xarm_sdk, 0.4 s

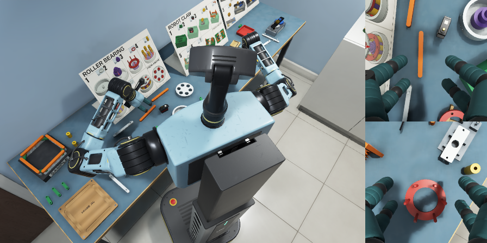R 551 -526 76, 36 -25 -90, -57 -82 0, 84, tips 19 -50 131, 19 50 131, -19 50 131, -19 -50 131. L 442 119 130, 20 -35 -91, -87 -49 0, 48, tips 19 32 131, 19 -32 131, -19 -31 131, -19 31 131. Base. Camera -254 242 1030, 49 -23 -84, -43 -90 0
right.set_servo_cartesian([551.2, -526.4, 75.6, -179.9, -26.0, -35.1])
right.set_gripper_position(638)
right.move_thumb(18.6, -50.2, 131.1)
right.move_index(18.6, 49.8, 131.0)
right.move_middle(-18.6, 49.8, 131.0)
right.move_ring(-18.6, -49.8, 131.0)
left.set_servo_cartesian([442.0, 118.7, 130.3, -179.8, -24.1, -60.9])
left.set_gripper_position(365)
left.move_thumb(18.6, 32.2, 130.7)
left.move_index(18.6, -32.0, 130.9)
left.move_middle(-18.6, -31.0, 130.9)
left.move_ring(-18.6, 30.8, 131.3)
base.move(0.0, 0.0, 0.0)

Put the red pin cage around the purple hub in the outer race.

right.set_servo_cartesian([550.1, -523.8, 48.1, -179.9, -26.1, -35.1])
right.set_gripper_position(639)
right.move_thumb(18.6, -50.1, 130.7)
right.move_index(18.6, 50.1, 131.0)
right.move_middle(-18.6, 50.1, 131.0)
right.move_ring(-18.6, -50.1, 131.0)
left.set_servo_cartesian([442.2, 118.6, 130.2, -179.8, -24.1, -60.9])
left.set_gripper_position(367)
left.move_thumb(18.6, 32.4, 130.8)
left.move_index(18.6, -32.2, 130.9)
left.move_middle(-18.6, -30.8, 131.5)
left.move_ring(-18.6, 30.8, 131.2)
